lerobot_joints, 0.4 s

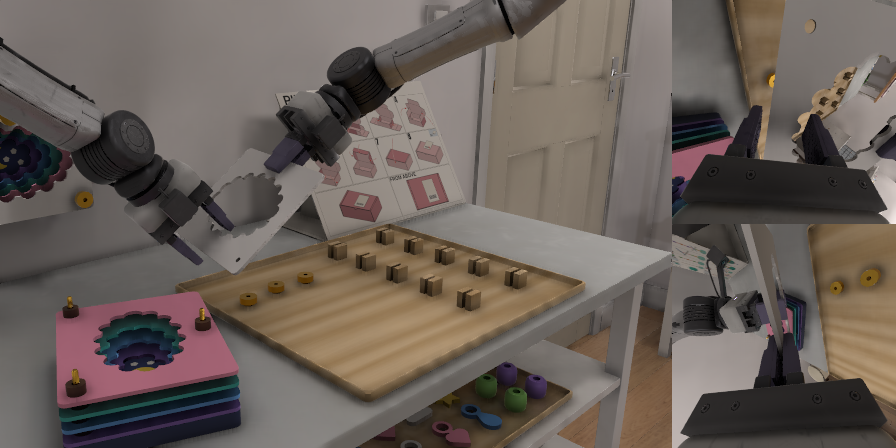R joints -50 2 -17 113 45 -43 3, 84 -20 204, 29 71 -64, -24 -60 -77, 4. L joints 30 37 -112 96 52 -18 47, 128 84 119, -24 -59 -77, -28 -71 64, 51. Torso joints 690. Base. Camera -508 675 400, 55 -78 -29, -81 -58 0
{"right_j1.pos": -50.1, "right_j2.pos": 2.3, "right_j3.pos": -17.4, "right_j4.pos": 112.6, "right_j5.pos": 45.1, "right_j6.pos": -43.0, "right_j7.pos": 3.4, "right_grip.pos": 4, "left_j1.pos": 29.6, "left_j2.pos": 36.5, "left_j3.pos": -111.7, "left_j4.pos": 96.4, "left_j5.pos": 51.8, "left_j6.pos": -18.4, "left_j7.pos": 47.0, "left_grip.pos": 54, "t1.pos": 689.7, "forward.pos": 0.0, "left.pos": 0.0, "turn_left.pos": 0.0}

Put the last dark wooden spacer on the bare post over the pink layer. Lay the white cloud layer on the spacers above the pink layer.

{"right_j1.pos": -50.1, "right_j2.pos": 2.3, "right_j3.pos": -17.4, "right_j4.pos": 112.6, "right_j5.pos": 45.2, "right_j6.pos": -42.9, "right_j7.pos": 3.3, "right_grip.pos": 0, "left_j1.pos": 29.3, "left_j2.pos": 36.5, "left_j3.pos": -111.4, "left_j4.pos": 96.4, "left_j5.pos": 51.4, "left_j6.pos": -18.6, "left_j7.pos": 47.3, "left_grip.pos": 12, "t1.pos": 689.7, "forward.pos": 0.0, "left.pos": -0.1, "turn_left.pos": 0.0}
